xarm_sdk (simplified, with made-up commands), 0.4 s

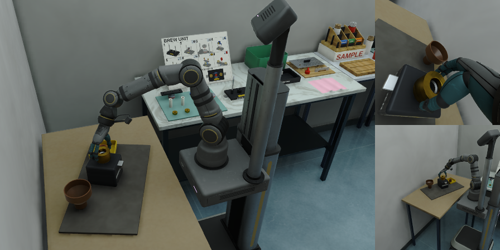R 508 -64 149, 0 -1 -100, 79 61 -1, 66, tips 13 0 104, 20 79 105, 5 79 105. Base. Camera 590 1037 1063, -30 -75 -59, -94 35 3
arm.set_servo_cartesian([507.6, -64.1, 149.0, -179.5, 0.2, 127.8])
arm.set_gripper_position(697)
arm.move_thumb(12.8, 0.1, 104.4)
arm.move_index(20.0, 78.8, 105.2)
arm.move_middle(5.2, 78.8, 105.3)
base.move(0.0, 0.0, 0.0)

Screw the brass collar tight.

arm.set_servo_cartesian([507.4, -64.4, 148.5, -179.8, 0.2, 185.4])
arm.set_gripper_position(694)
arm.move_thumb(12.7, -0.2, 104.4)
arm.move_index(20.0, 79.2, 105.3)
arm.move_middle(5.2, 79.0, 105.4)
base.move(0.1, 0.0, 0.0)
